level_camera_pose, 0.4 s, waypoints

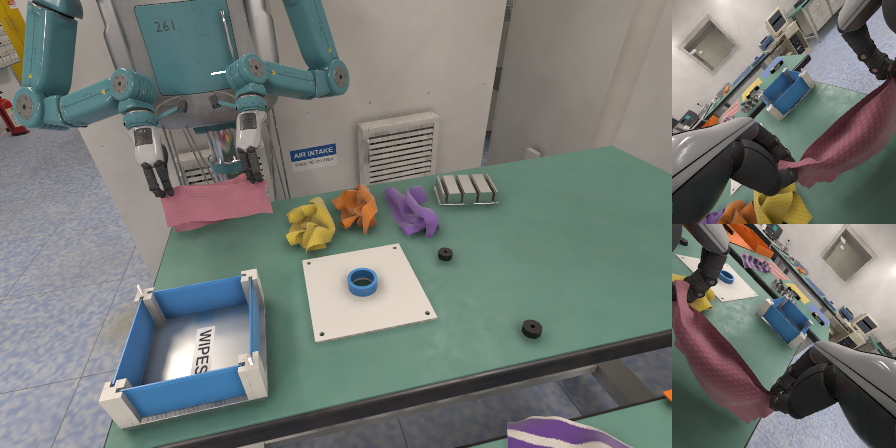R -402 378 708, 0 100 0, 25 0 -97, 0, tips 14 36 125, 21 48 125, 4 49 126. L -212 377 744, 0 100 0, -12 0 99, 0, tips 16 -39 123, 21 -54 125, 4 -54 124. Base. Camera 503, -5 57 82, 100 8 0
R400595427500600500525500403000t500500500i500500500m500500500 L447594436500600500488500599000t500500500i500500500m500500500 B500500500

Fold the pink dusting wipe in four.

R400601425500600500525500403000t503520493i498489495m501494497 L447601434499600500488500599000t500489496i499508497m500502499
